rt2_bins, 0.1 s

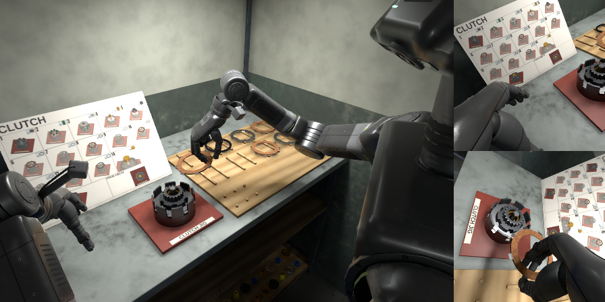R 518 -222 894, -10 -16 -98, 73 66 -18, 16, tips 15 31 124, 23 62 125, 6 62 125, -10 43 56, -22 42 51. L 593 147 901, -17 -30 -94, -87 49 0, 96, tips 15 12 123, 21 -106 124, 4 -106 125, -13 -107 122, -28 -104 102. Base. Camera 132 371 1349, 41 -74 -52, -87 -50 2

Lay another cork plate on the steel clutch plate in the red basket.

0 131 138 128 127 130 142 252 128 128 128 128 128 128 128 128 128 128 128 128 128 128 128 128 128 128 128 128 128 0 128 128 128 128 128 128 128 128 128 128 128 128 128 128 128 128 128 128
